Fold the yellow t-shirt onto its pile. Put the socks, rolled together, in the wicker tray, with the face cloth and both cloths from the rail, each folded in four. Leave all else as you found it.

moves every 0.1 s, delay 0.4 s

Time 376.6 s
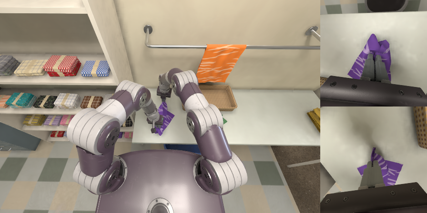C557 R508697389498600506598503479002e525594335 L499709340519598500404519520007e477587315 E500557

R499499498500500500518 L502512500500498501513
R500499498 L501507500
R500499498500500500523 L500501499501500501520
R500498499 L500498499
R501496499 L500498499500500500506
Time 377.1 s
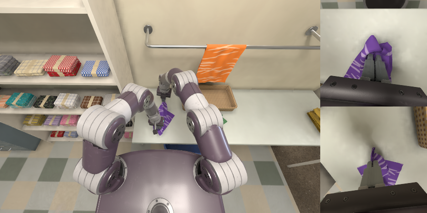C557 R507698388498600505598503479004e525594335 L499716340516599500403516517010e480594317 E500557

R504494499500503500500 L500494499
R508494499500506500500 L499489499500501500500
R514494497499511500500 L497484498501505500500
R518494494498515501500 L494481499502510500497
R522496491498516501500 L488484499502514501500
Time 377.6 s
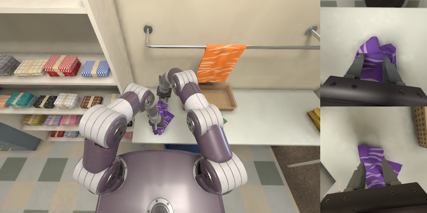C557 R508697388498600505598503479040e525594335 L500717341515599500403515516046e481595318 E500557

R523498489498516500500 L484488500502516502500
R524500488498516500500 L482491500502518503500
R522500487498516500500 L482491500502518503500
R520500486499517500500 L483492500502518503500
R517499485499517500497 L484494500502518503497
